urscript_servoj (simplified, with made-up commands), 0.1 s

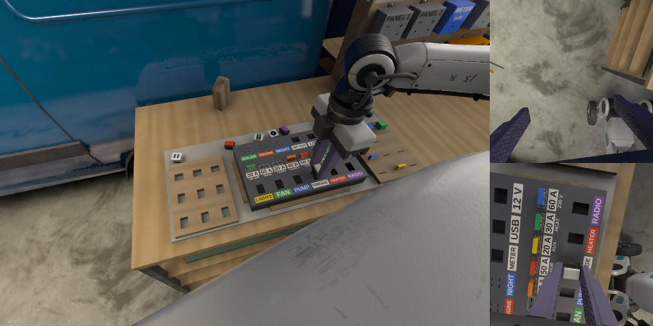R joints 75 82 -82 132 -96 87 -29, 319 -333 79, 0 0 -100, -98 21 0, 28. L joints 123 79 -95 111 -73 113 -133, 349 400 276, 0 0 -100, 20 -98 0, 128. Torso joints 286. Base. Head -28 53. Camera 135 -34 505, 53 -28 -80, -47 -88 0
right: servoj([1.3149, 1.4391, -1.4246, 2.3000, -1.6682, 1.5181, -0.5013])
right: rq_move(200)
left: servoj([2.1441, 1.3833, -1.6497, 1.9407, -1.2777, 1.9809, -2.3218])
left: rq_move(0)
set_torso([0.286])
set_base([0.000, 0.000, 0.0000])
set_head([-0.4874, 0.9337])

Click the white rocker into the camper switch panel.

right: servoj([1.3079, 1.4388, -1.4289, 2.2989, -1.6764, 1.5098, -0.5012])
right: rq_move(255)
set_base([0.000, 0.000, -0.0003])
set_head([-0.4885, 0.9331])
